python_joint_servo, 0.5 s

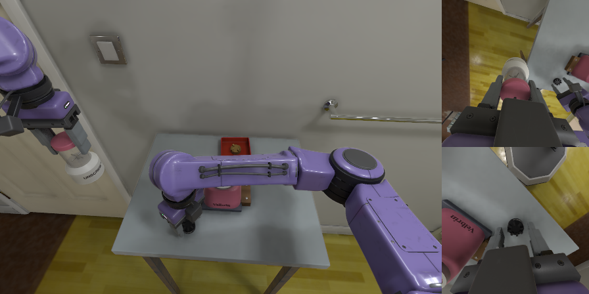R joints 81 12 94 104 -60 -116 -96, 381 55 32, 0 0 -100, -72 70 0, 52. L joints 156 44 33 100 -18 -100 56, 483 286 227, 0 0 -100, -9 -100 0, 52. Torso joints 679. Base. Camera 130 -7 567, 68 -6 -73, -9 -100 0
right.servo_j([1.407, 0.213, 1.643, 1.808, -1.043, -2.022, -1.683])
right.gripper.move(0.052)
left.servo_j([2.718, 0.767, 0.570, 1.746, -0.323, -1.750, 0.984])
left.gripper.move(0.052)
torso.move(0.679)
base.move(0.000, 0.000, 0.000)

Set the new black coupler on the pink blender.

right.servo_j([1.374, 0.216, 1.623, 1.807, -1.097, -1.992, -1.703])
left.gripper.move(0.042)
